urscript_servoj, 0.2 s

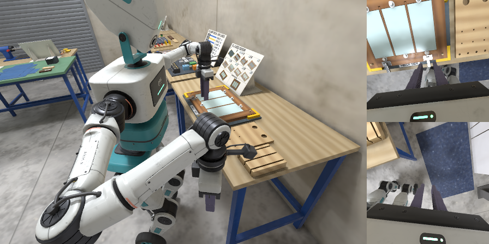R joints 75 77 -60 118 -86 105 41, 370 -366 135, 0 0 -100, 0 -100 0, 24. L joints 90 69 -73 136 -77 102 94, 306 260 140, 0 0 -100, 44 -90 0, 34. Torso joints 338. Base. Camera 379 -660 629, -18 79 -58, 98 17 -7
servoj([1.3168, 1.3390, -1.0524, 2.0585, -1.5003, 1.8361, 0.7164]) # right
rq_move(207) # right
servoj([1.5772, 1.2064, -1.2765, 2.3663, -1.3464, 1.7775, 1.6346]) # left
rq_move(187) # left
set_torso([0.338])
set_base([0.000, 0.000, 0.0000])

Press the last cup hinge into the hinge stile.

halt
